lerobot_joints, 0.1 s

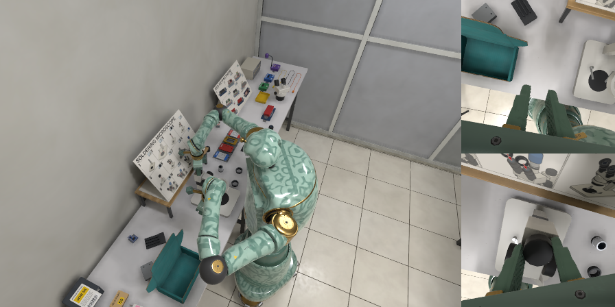R joints 83 64 -77 130 123 -115 -74, 371 -258 217, 1 0 -100, -4 -100 0, 36. L joints 110 32 -78 131 131 -112 -74, 359 70 354, 26 -14 -96, -51 -86 -1, 22. Torso joints 339. Base. Camera 326 720 1443, -9 -66 -75, -99 12 1
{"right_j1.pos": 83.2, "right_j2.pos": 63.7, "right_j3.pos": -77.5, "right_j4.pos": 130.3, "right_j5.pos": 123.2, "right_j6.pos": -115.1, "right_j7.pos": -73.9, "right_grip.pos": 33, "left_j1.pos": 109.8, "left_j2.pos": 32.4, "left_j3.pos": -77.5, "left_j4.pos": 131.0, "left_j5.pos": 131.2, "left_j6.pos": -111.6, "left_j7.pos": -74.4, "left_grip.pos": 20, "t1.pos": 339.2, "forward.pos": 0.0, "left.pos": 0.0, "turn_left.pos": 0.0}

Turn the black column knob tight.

{"right_j1.pos": 86.0, "right_j2.pos": 64.1, "right_j3.pos": -80.7, "right_j4.pos": 130.4, "right_j5.pos": 122.5, "right_j6.pos": -112.8, "right_j7.pos": -48.6, "right_grip.pos": 24, "left_j1.pos": 109.9, "left_j2.pos": 32.4, "left_j3.pos": -77.5, "left_j4.pos": 131.0, "left_j5.pos": 131.3, "left_j6.pos": -111.6, "left_j7.pos": -74.4, "left_grip.pos": 20, "t1.pos": 339.1, "forward.pos": 0.0, "left.pos": 0.0, "turn_left.pos": 0.0}
